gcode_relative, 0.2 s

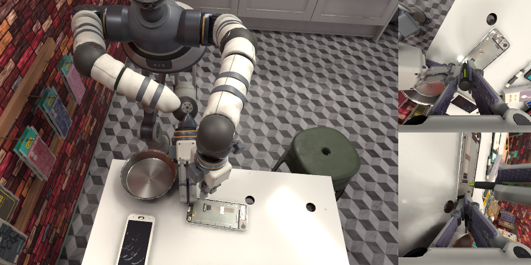R 579 156 23, 82 11 -56, 55 8 83, 0. L 581 200 89, -1 -4 -100, 78 63 -3, 10. Camera 891 196 745, -59 -3 -81, -8 100 2

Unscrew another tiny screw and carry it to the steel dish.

T2 G91 G1 X0.2 Y0.6 Z0.2 A-0.2 B-0.9 C-23.7 S0.3
